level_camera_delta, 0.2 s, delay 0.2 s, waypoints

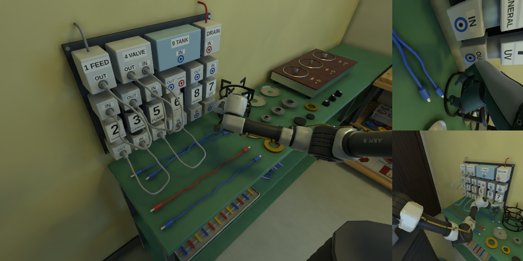R 145 614 770, 41 83 38, -68 0 73, 12, tips 15 28 124, 15 66 126, 6 43 74, -10 40 66, -21 39 60. Base. Camera 1481, 1 67 74, 100 -1 0

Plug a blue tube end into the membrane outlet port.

R501517500500500500501t500500500i500500500m500500499r500500500l501500499 B500500500
